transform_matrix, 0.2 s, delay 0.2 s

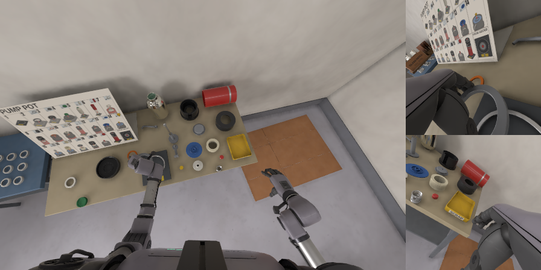R 230 -340 173, 0 0 -100, 99 15 0, 96, tips 15 -12 123, 26 105 124, 5 106 125, -16 106 122, -40 102 103. L 347 388 58, 1 3 -100, -38 -93 -3, 96, tips 15 20 119, 26 -108 124, 5 -109 124, -16 -104 122, -39 -100 104. Base. Camera 215 1 924, 35 1 -94, 2 -100 0
right matrix: -0.153 0.988 0.001 0.230 0.988 0.153 0.001 -0.340 0.001 0.001 -1.000 0.173; gripper: 0.096; thumb: 0.015 -0.012 0.123; index: 0.026 0.105 0.124; middle: 0.005 0.106 0.125; ring: -0.016 0.106 0.122; little: -0.040 0.102 0.103
left matrix: 0.926 -0.377 0.008 0.347 -0.377 -0.926 0.026 0.388 -0.003 -0.027 -1.000 0.058; gripper: 0.096; thumb: 0.015 0.020 0.119; index: 0.026 -0.108 0.124; middle: 0.005 -0.109 0.124; ring: -0.016 -0.104 0.122; little: -0.039 -0.100 0.104
base: 0.000 0.000 0.000

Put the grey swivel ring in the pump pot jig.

right matrix: -0.153 0.988 0.001 0.230 0.988 0.153 0.001 -0.340 0.001 0.002 -1.000 0.173
left matrix: 0.768 -0.640 0.013 0.343 -0.640 -0.768 0.016 0.370 0.000 -0.021 -1.000 0.062; thumb: 0.015 0.013 0.121; index: 0.026 -0.102 0.125; middle: 0.005 -0.104 0.125; ring: -0.016 -0.101 0.122
